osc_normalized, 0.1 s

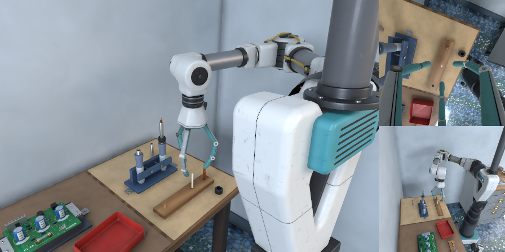R 396 -73 104, 1 -1 -100, -100 1 -1, 67, tips 0 -40 200, 35 20 200, -35 20 200. Base. Camera -129 336 564, 72 -54 -44, -60 -80 1

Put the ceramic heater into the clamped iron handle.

[-0.001, 0.004, -0.005, 0.000, 0.000, 0.000, 0.22, 0.000, 0.000, 0.000, 0.000, 0.000, 0.000, 0.000, 0.000, 0.000, 0.000, 0.000, 0.000]
